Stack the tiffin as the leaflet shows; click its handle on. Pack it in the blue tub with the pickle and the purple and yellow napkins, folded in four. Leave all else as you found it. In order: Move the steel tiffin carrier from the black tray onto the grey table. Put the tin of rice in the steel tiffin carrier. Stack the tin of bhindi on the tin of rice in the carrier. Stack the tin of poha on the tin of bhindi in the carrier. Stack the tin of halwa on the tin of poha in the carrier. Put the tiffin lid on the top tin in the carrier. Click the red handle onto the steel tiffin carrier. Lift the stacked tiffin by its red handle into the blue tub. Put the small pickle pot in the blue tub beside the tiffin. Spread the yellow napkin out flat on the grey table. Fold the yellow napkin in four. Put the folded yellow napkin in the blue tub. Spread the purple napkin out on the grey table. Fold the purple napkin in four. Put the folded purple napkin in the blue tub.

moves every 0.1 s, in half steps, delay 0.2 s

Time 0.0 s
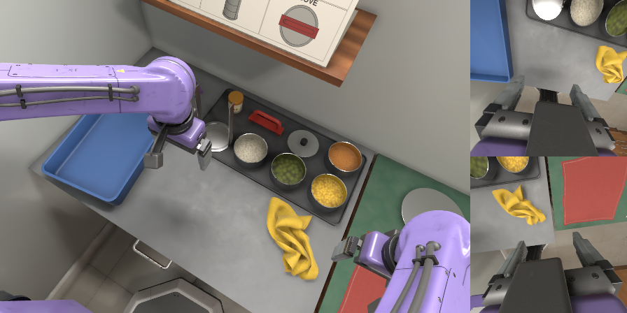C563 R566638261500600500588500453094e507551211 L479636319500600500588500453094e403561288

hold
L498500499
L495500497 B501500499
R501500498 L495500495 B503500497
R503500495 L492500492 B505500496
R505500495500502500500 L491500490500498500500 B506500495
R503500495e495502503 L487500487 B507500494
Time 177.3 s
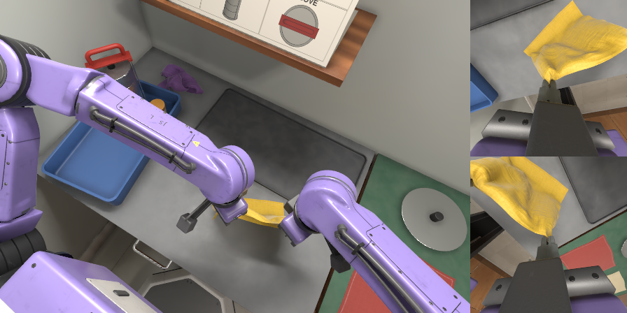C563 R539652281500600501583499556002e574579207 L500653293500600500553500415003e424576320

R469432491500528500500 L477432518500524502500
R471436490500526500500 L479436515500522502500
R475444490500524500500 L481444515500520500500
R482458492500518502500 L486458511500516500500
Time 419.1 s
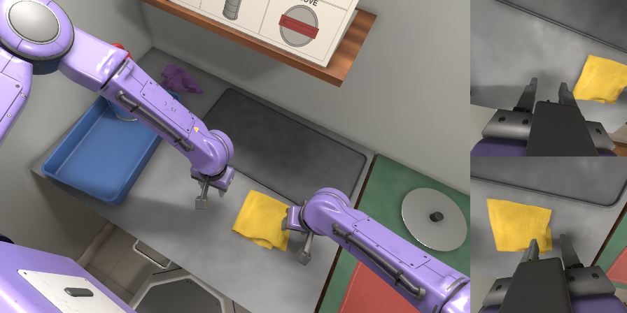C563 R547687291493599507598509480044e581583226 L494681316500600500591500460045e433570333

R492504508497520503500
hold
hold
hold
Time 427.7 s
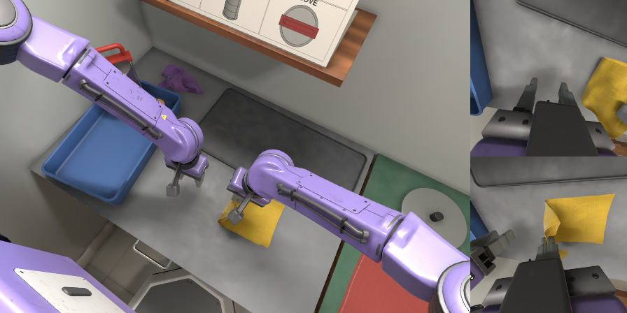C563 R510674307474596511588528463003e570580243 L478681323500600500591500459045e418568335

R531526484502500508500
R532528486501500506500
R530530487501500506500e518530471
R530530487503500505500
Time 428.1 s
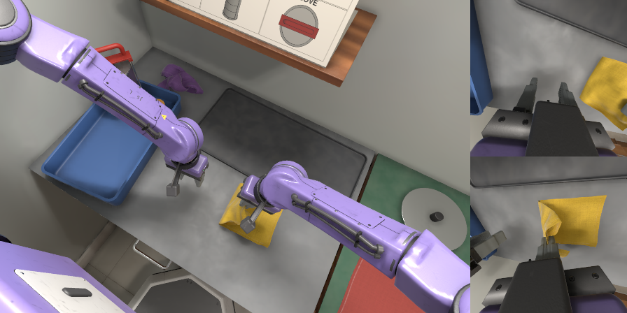C563 R515677304471595513587532463003e574583238 L478680323500600500591500459045e418568335

R527530485503500505500
R526526488503500505500
R522522489
R515514492
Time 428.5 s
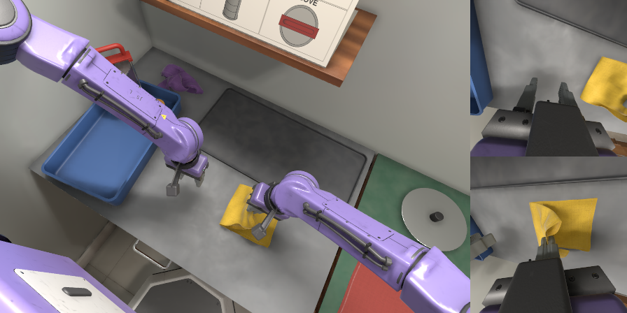C563 R520682302467593514586536464003e576587234 L478680323500600500591500459045e418568335

R507508496500500502500
hold
hold
hold
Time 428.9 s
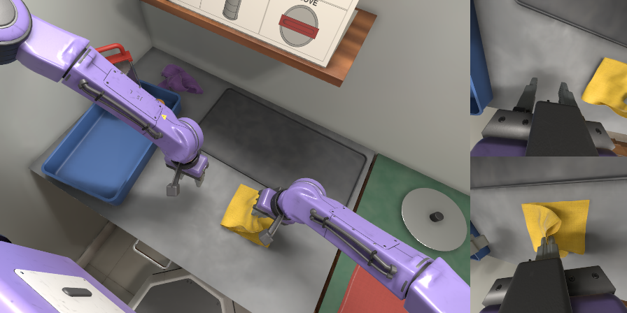C563 R523685301466593515585537464003e578589231 L478680323500600500591500459045e418568335

R500500500
R505504497
R511510493500500502500
R520516489503502503500
R524520488503502505500
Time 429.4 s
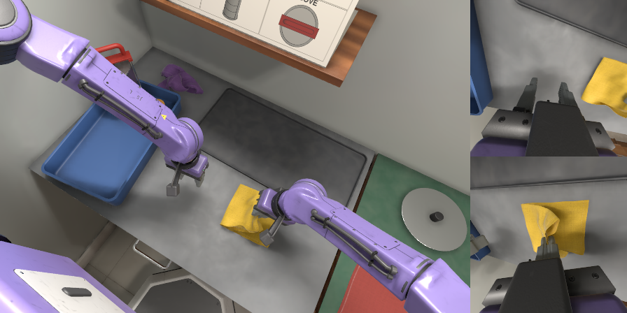C563 R523686301465593515585538464003e578590231 L478681323500600500591500459045e418568335

R525524486
R525528486501500506500
R523530486
R522530489501500504500
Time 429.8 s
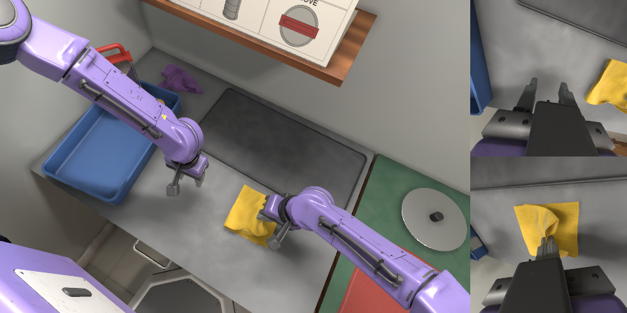C563 R527689299463592516584540464003e579592228 L478680323500600500591500459045e418568335

R518528490e503524485
R517524492
R511516493
hold
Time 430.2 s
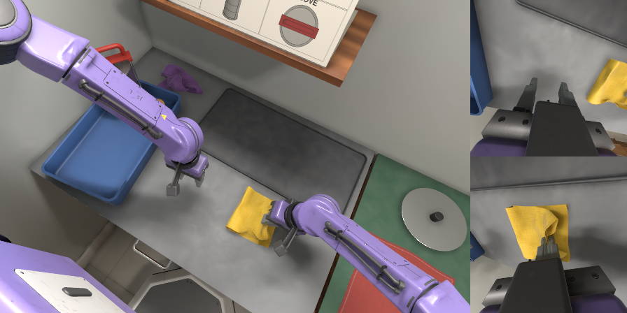C563 R531694297461591517583542464003e580595225 L478681323500600500591500459045e418568335

hold
hold
R500500500500500500515
R500498500
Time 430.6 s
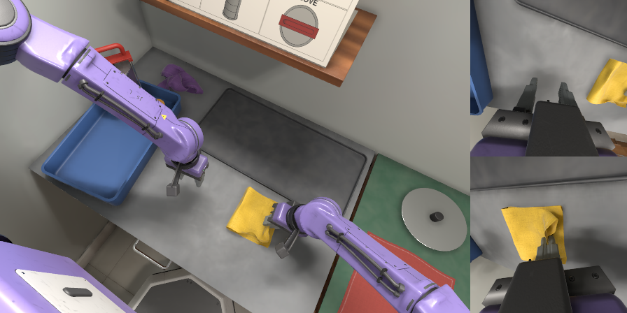C563 R532695296461591517583542464003e580597224 L478680323500600500591500459045e418568335

R502496500
hold
R503494497500500500506
R505488497
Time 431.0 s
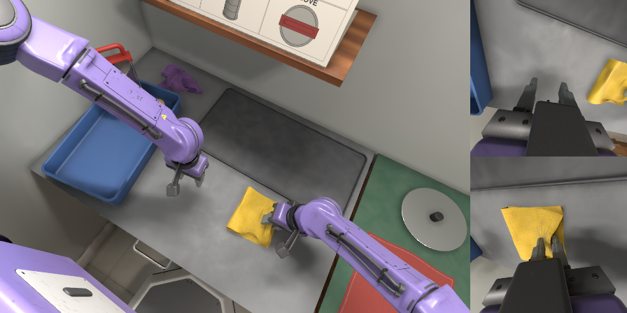C563 R532695296461591517583542464018e580597224 L478680323500600500591500459045e418568335

R511482493 L501500498500500500505
R517472492 L511502493
R522464489 L522504489500500498500
R523458486 L537506483
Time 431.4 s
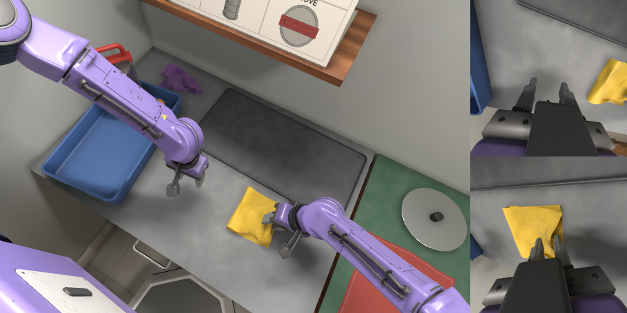C563 R533693296461591517583542464024e581596223 L478681323500600500591500459050e418568335

R527458483500500500506 L548508478497500497500
R532462480497500495500 L555510472497502495500e542518496
R539468474495500489500e510474473 L557510472e544518494
R546472468492500483500e510472473 L557510472499502494500e540522495
